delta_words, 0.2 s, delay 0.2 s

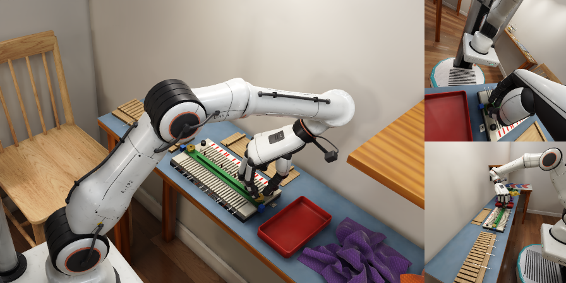R 201 866 893, -1 100 0, -100 -1 -2, 9, tips 21 51 176, 33 82 178, 9 81 178, -14 57 94, -30 55 85. Base. Camera 936, 5 62 78, 100 -8 0

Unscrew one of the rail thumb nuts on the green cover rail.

R left 1 down 11 ccw 15 open 1t499500500i500500500m500500500r500500500l500500500 B500500500
